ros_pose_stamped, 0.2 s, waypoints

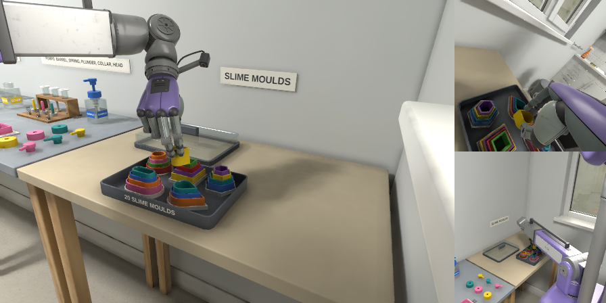R 523 -359 100, 8 -10 -99, -85 -52 -1, 21, tips 15 30 121, 24 65 123, 7 66 123, -8 28 68, -16 31 59. Base. Camera 132 -684 293, 82 44 -37, 49 -87 3
pose: {position: {x: 0.5234, y: -0.3588, z: 0.0999}, orientation: {x: 0.870, y: -0.489, z: 0.059, w: 0.027}}
gripper: {position: 0.0207}
thumb: {thumb_x: 0.0148, thumb_y: 0.0295, thumb_z: 0.1212}
index: {index_x: 0.0238, index_y: 0.0648, index_z: 0.1225}
middle: {middle_x: 0.0066, middle_y: 0.0657, middle_z: 0.1225}
ring: {ring_x: -0.0083, ring_y: 0.0283, ring_z: 0.0680}
little: {little_x: -0.0165, little_y: 0.0309, little_z: 0.0591}
base: {forward: 0.0000, left: 0.0000, turn_left: 0.000}

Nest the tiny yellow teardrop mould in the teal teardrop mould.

pose: {position: {x: 0.4942, y: -0.3910, z: 0.0912}, orientation: {x: 0.797, y: -0.601, z: 0.050, w: 0.035}}
gripper: {position: 0.0060}
thumb: {thumb_x: 0.0161, thumb_y: 0.0363, thumb_z: 0.1195}
index: {index_x: 0.0227, index_y: 0.0615, index_z: 0.1221}
middle: {middle_x: 0.0065, middle_y: 0.0625, middle_z: 0.1216}
ring: {ring_x: -0.0085, ring_y: 0.0282, ring_z: 0.0664}
little: {little_x: -0.0162, little_y: 0.0310, little_z: 0.0606}
base: {forward: -0.0001, left: 0.0000, turn_left: 0.000}
